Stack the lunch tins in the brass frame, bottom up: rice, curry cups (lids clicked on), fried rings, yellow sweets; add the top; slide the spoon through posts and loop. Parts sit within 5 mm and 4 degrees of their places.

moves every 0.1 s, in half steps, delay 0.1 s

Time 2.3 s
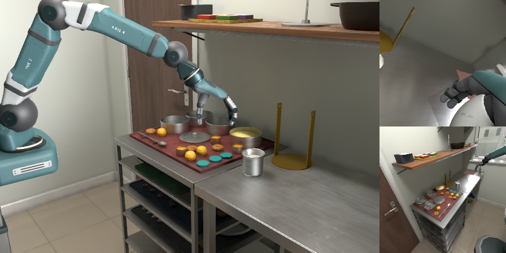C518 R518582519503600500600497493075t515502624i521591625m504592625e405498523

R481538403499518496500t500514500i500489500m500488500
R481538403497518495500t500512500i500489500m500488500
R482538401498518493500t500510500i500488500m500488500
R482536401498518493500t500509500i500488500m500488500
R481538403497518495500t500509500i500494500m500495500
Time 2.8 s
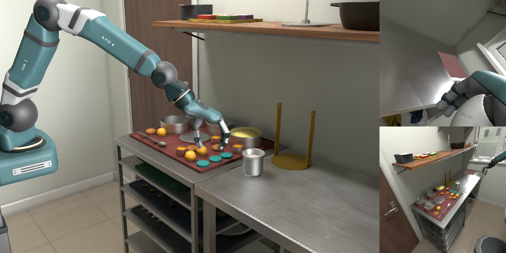C518 R513592494508600498597492476039t515519625i521573626m504573625e406499516

R481538403497518495500t500508500i500494500m500495500
R482538401497518495500t500504500m500496500
R481536403497518495500t500502499i500497499m500498499
R479538403497518495500t501511497i500491498m500495499
R480538405497516495500t500501500i500499500m500499500
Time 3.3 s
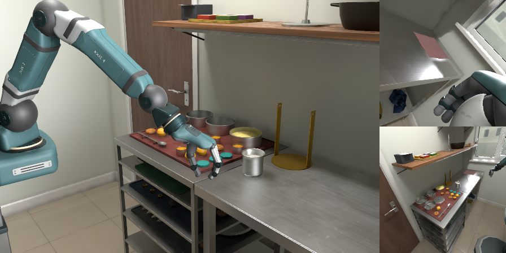C518 R508603467512599495590487459021t515529624i521564625m504566625e409503507

R483534410497514495500i500501501
R484530419497514497500i500504501
R485524436497510497500
R490518455497508497500
R494508475
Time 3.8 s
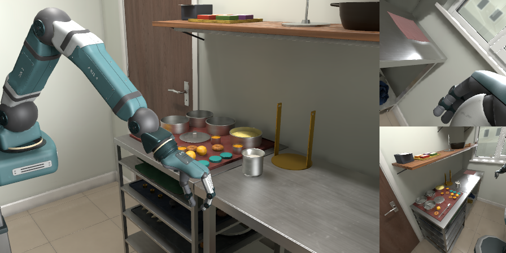C518 R505610449515599492585483450021t515529624i521565626m504565625e412508499

hold
hold
R500498500
hold
hold
B500500503
